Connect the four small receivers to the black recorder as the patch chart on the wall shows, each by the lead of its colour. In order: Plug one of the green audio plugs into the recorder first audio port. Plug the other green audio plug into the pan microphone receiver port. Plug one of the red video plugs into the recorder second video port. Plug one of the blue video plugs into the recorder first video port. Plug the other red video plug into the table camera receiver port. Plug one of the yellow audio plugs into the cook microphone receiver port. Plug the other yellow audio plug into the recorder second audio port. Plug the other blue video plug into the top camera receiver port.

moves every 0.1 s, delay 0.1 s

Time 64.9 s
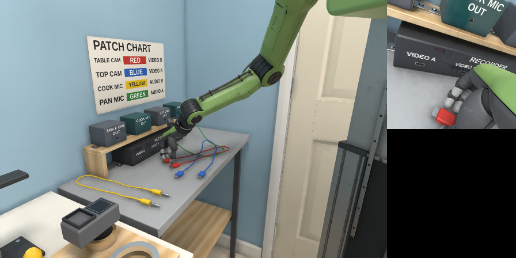C517 R476587451491599489441503581026t515527624i524567625m506569624r490540566e562505447

Rt500504500i500495500m500497501
Rt500504500i500495500m500497501
Rt500499500i500499500m500497501
Rm500496501
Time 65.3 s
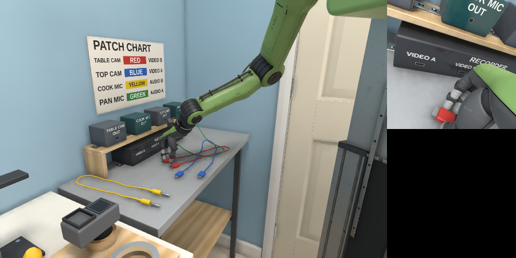C517 R476587450491599489441503581018t515530625i524563626m506565625r490540566e562505447

hold
Rm500496501
Rt501506499i499497499m500499500
Rt501515496i499493498m500497499r500500498
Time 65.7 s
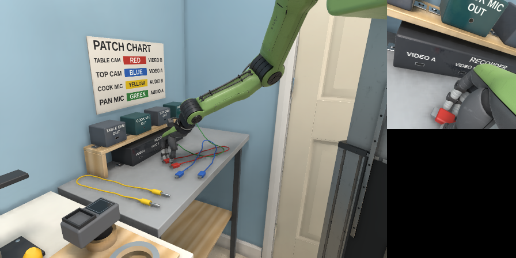C517 R476587450491599489441503581019t515528625i524563626m506562625r490540566e562505447

Rt502523493i498489497m499494497r500500497
R501497500t502523491i498489496m499491496
R501487500501501501500t502522492i498488496r500500497
R498480503502505501500t502518494i499489496m500491497r500500497
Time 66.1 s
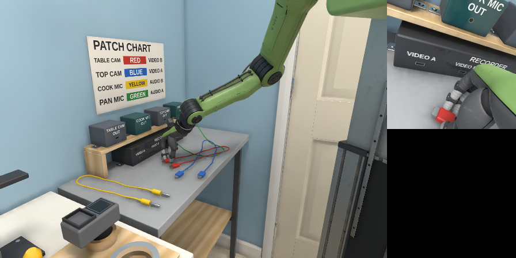C517 R477586450491599489441503581015t515532624i524562626m506562624r490540563e562505447

R498483508501511501500t502514496i499491497m500493498
R497491510500516501500r500500497
R497499511500518500500
R497504511500518499500t502515495r500501497
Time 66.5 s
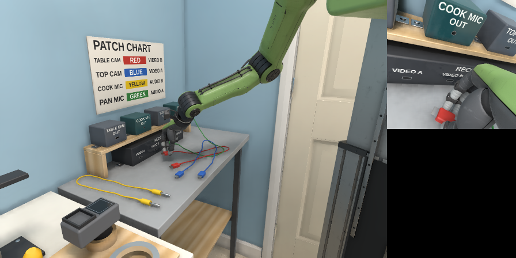C517 R476580454487599493457501590015t515531624i524561625m506562625r490540559e559504449

R498504510500518500500
R499503509499519500500
R500502508500519500500r500501499
R500502507500518499500
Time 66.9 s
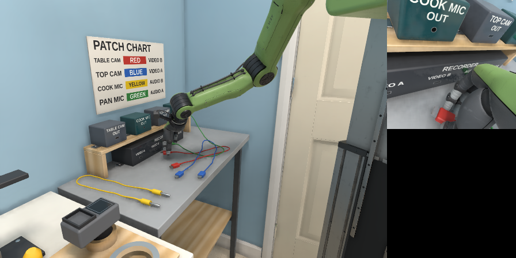C517 R475582458486599495484503599015t515531624i524561625m506562625r490541557e554506444

R500502506500518499500
R501501505500518500500m500493497r500501499
R502501504501518500500
R503500503501518499500
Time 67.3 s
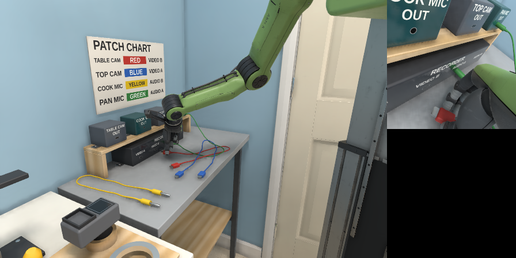C517 R475583461486599499511503599015t515531624i524561625m506562625r490542556e548508440

R503500501501519499500
R503499499501519499500
R503499498501518499500
R503499498501513499500
